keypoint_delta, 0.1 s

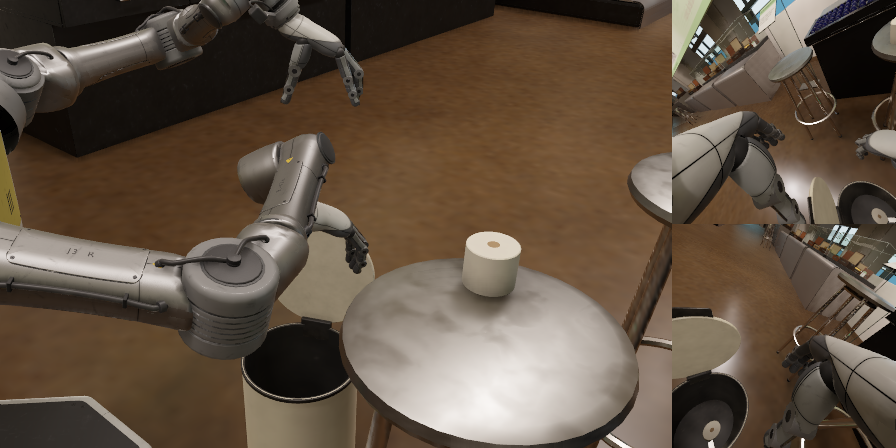R -16 645 1004, -7 99 9, 94 4 34, 92, tips 10 -3 133, 24 105 135, 6 105 135, -12 105 131. L -23 398 1162, 0 100 0, -100 0 -9, 104, tips 9 10 133, 25 -112 135, 6 -113 135, -11 -113 131. Camera 1296, 1 49 87, 100 -1 0

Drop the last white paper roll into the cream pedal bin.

R519452477497500496506501497t500501500i500501500m500500500r500500500 L500500500500499500500499500
